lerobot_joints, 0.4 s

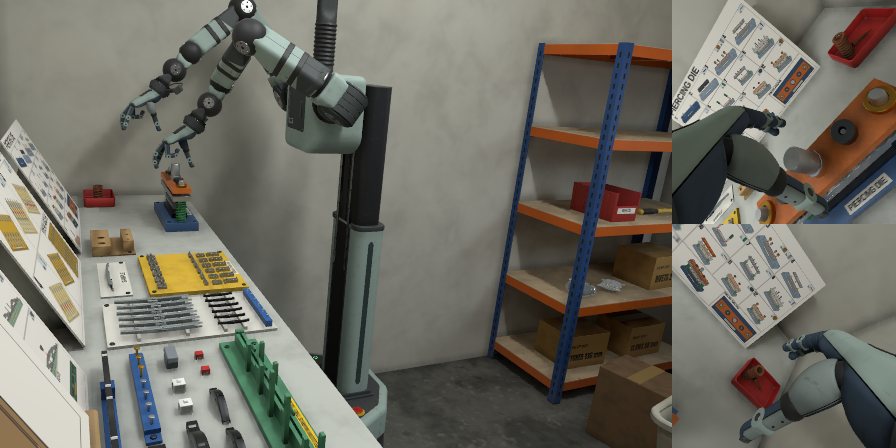R joints 152 9 8 111 11 -3 -6, 550 -201 253, 1 0 -100, 100 2 1, 81, tips 12 -11 103, 20 89 104, 5 89 106, -8 34 56. L joints 124 -10 58 102 60 9 20, 476 -56 167, 0 0 -100, -100 1 0, 81, tips 13 11 103, 20 -89 104, 5 -89 106, -8 -34 55. Torso joints 800. Base. Camera 734 1629 470, -41 -87 -26, -91 40 8
{"right_j1.pos": 152.0, "right_j2.pos": 8.9, "right_j3.pos": 8.3, "right_j4.pos": 111.2, "right_j5.pos": 10.5, "right_j6.pos": -3.1, "right_j7.pos": -6.0, "right_grip.pos": 100, "right_thumb_x.pos": 12.2, "right_thumb_y.pos": -10.9, "right_thumb_z.pos": 103.1, "right_index_x.pos": 19.8, "right_index_y.pos": 89.2, "right_index_z.pos": 104.1, "right_middle_x.pos": 5.1, "right_middle_y.pos": 89.4, "right_middle_z.pos": 105.6, "right_ring_x.pos": -8.2, "right_ring_y.pos": 33.9, "right_ring_z.pos": 55.5, "left_j1.pos": 124.4, "left_j2.pos": -9.7, "left_j3.pos": 58.5, "left_j4.pos": 101.9, "left_j5.pos": 59.7, "left_j6.pos": 8.6, "left_j7.pos": 19.6, "left_grip.pos": 100, "left_thumb_x.pos": 12.6, "left_thumb_y.pos": 10.5, "left_thumb_z.pos": 103.2, "left_index_x.pos": 20.4, "left_index_y.pos": -88.8, "left_index_z.pos": 104.4, "left_middle_x.pos": 5.0, "left_middle_y.pos": -89.2, "left_middle_z.pos": 105.5, "left_ring_x.pos": -8.2, "left_ring_y.pos": -34.0, "left_ring_z.pos": 55.3, "t1.pos": 799.9, "forward.pos": 0.0, "left.pos": 0.0, "turn_left.pos": 0.0}

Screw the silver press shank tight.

{"right_j1.pos": 152.0, "right_j2.pos": 8.7, "right_j3.pos": 8.4, "right_j4.pos": 111.2, "right_j5.pos": 10.6, "right_j6.pos": -3.1, "right_j7.pos": -5.9, "right_grip.pos": 100, "right_thumb_x.pos": 12.4, "right_thumb_y.pos": -10.0, "right_thumb_z.pos": 103.7, "right_index_x.pos": 19.7, "right_index_y.pos": 89.5, "right_index_z.pos": 104.8, "right_middle_x.pos": 5.0, "right_middle_y.pos": 89.4, "right_middle_z.pos": 105.6, "right_ring_x.pos": -8.2, "right_ring_y.pos": 33.9, "right_ring_z.pos": 55.6, "left_j1.pos": 131.5, "left_j2.pos": 1.4, "left_j3.pos": 59.6, "left_j4.pos": 110.5, "left_j5.pos": 58.0, "left_j6.pos": 6.3, "left_j7.pos": 13.4, "left_grip.pos": 100, "left_thumb_x.pos": 12.6, "left_thumb_y.pos": 10.3, "left_thumb_z.pos": 103.8, "left_index_x.pos": 20.4, "left_index_y.pos": -88.9, "left_index_z.pos": 104.5, "left_middle_x.pos": 4.9, "left_middle_y.pos": -89.4, "left_middle_z.pos": 105.5, "left_ring_x.pos": -8.2, "left_ring_y.pos": -34.0, "left_ring_z.pos": 55.4, "t1.pos": 800.0, "forward.pos": 0.0, "left.pos": -0.1, "turn_left.pos": 0.0}
